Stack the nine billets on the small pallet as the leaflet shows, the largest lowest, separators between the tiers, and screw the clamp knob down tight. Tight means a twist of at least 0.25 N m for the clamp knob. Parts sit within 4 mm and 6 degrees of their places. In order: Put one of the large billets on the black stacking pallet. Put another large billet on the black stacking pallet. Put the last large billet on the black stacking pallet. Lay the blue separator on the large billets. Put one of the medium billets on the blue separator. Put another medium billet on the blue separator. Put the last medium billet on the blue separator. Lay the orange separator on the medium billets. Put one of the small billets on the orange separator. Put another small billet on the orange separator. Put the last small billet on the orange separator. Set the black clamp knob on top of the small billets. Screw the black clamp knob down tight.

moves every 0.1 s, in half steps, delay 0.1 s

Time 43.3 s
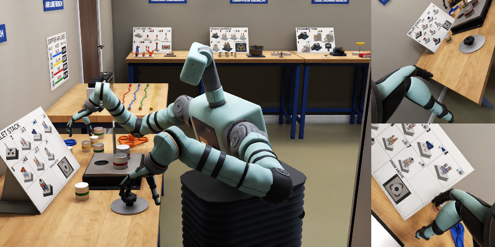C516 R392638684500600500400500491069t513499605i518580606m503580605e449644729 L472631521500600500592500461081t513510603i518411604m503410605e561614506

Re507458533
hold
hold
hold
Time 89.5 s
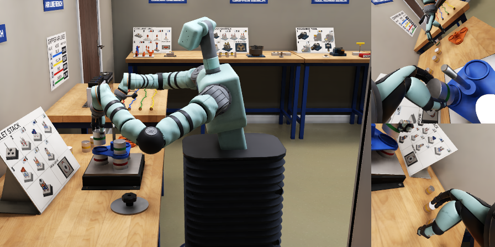C516 R416638734500600500410500457058t513504605i518574605m503575606e470606811 L417630661500600499550499413041t513489605i518435605m504436605e475614593

hold
hold
hold
L502500500
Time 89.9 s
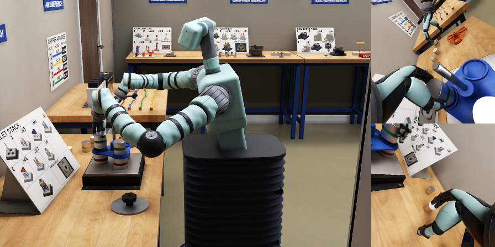C516 R416638734500600500410499457058t513504605i518574605m503575606e470606811 L417634662500600500549500413041t513489605i518435605m504436605e475616593

L502506498
L502512498
L502514500
L502506500
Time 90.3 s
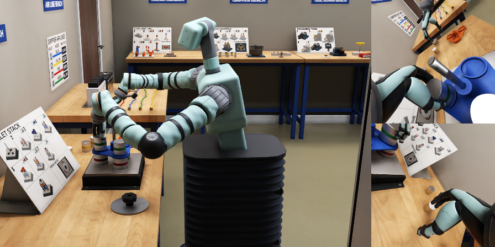C516 R416638734500600500410500457058t513504605i518574605m503575606e470606811 L417637661500600500549500413041t513489605i518435605m504436605e476618593

L502498500
L502498500
hold
R501498504t500499500i500502500m500501500 L502500500t500487498i500507499m500505499
R489498522500502500500 Lt500495500i500502500m500502500
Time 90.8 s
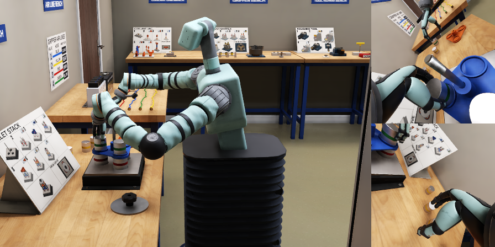C516 R416638734500600500410499457058t513504605i518574605m503575606e470606811 L417637661500600500549500413041t513489605i518435605m504436605e476618593

R476500542500506500500 Lt500501500i500499500m500499500
R467504563500512500500 Lt500501500i500499500m500499500
R460506576500514500500 L502494500t500502500i500498500m500498500
R459506583500514500500 L502474500t500502500i500498500m500498500
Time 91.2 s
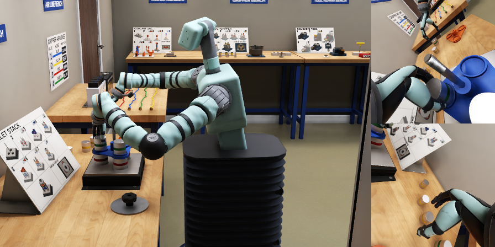C516 R410639745500600500407500463060t513503605i518576606m503576606e473605814 L417637661500600500549500413045t512491605i518433605m503434605e476619593

R460508587500514502500 L504452497t500505500i500495500m500493500
R458508587502512502500 L513442478t500505500i500493500m500492500
R458506585502508500500 L522444454500498500500
R460506576500506500500 L527462432i500497500
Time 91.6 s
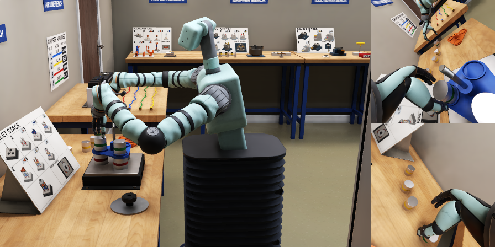C516 R400641765500600500404500472060t513503605i518576606m503576606e478604819 L419627658500600500550500413055t512495605i518427605m503427605e476613591

R463508568500506502500 L533482417500498500500e554490454
R471514553e499518494 L534498410500496500500
R481520539502502502500 L532508411500494500500
R491526520 L528518413500494498500t500499500
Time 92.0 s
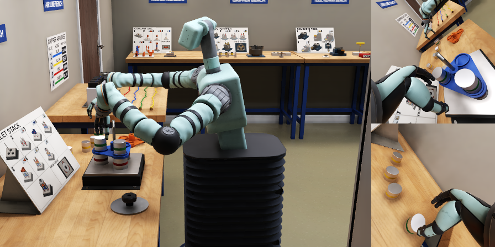C516 R392645778500600499403500475060t513503605i518576606m503576606e480606819 L425625640499600500552501415058t512497605i518426605m503426605e488609580

R499524504 L527522417498496498500
R502514500 L522526428498496498500
L518528439498494500500
L513524450
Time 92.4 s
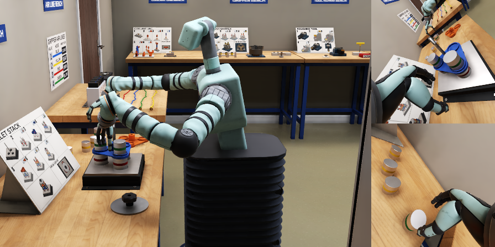C516 R391649780500600500403500475060t513503605i518576606m503576606e480609819 L430630623499600500555500417058t512496605i518426605m503426605e502609573

L510518460500498498500e520514497
L507510479
hold
hold
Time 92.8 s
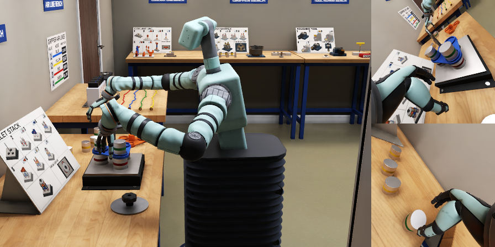C516 R391649780500600500403500475060t513503605i518576606m503576606e480608819 L432634616500600500556500417058t512496605i518426605m503426605e508611571

hold
R504520499t500502500i500498500m500499500
R504542499t500503500
R502550500t500501500
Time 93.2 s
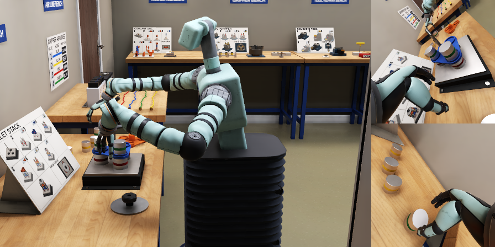C516 R391653780500600500403500475059t513504605i518575605m503575606e480609819 L432634616500600500556500417058t512496605i518426605m503426605e508611571

R502548500t500504500i500498500m500498499
R502540500t500499500i500499500m500499500
R502528502t500499500
R502514502
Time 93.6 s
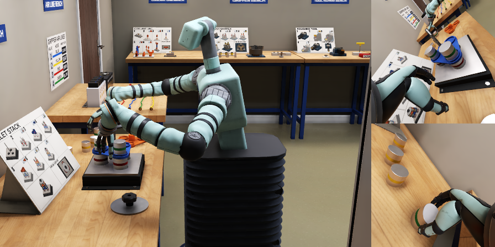C516 R391663780500600500403500475056t513505605i518574605m503574605e481615817 L432634616500600500556500417058t512496605i518426605m503426605e508611571

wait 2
L502498500
Rt500502500i500498500m500497500
Rt500507500i500492500m500492500
R502496500t500511500i500489500m500488500
